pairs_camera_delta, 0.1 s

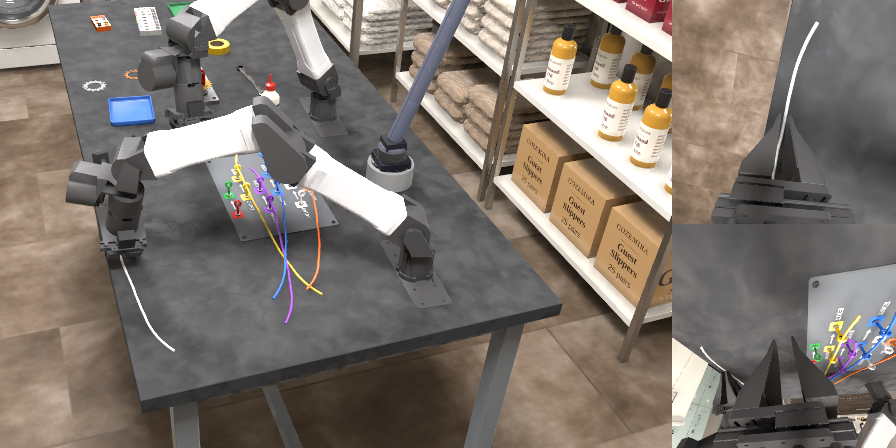R -302 -154 1656, 5 94 34, 91 -18 37, 20. L -416 14 1501, -29 56 77, 91 -9 41, 9. Camera 940, 6 -80 -59

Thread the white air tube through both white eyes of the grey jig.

R: position x=+0 y=+0 z=+0 rotation rx=+0.0 ry=+0.1 rz=+0.0 | L: position x=-1 y=+0 z=+0 rotation rx=+0.3 ry=+0.1 rz=-0.1 grip=-7
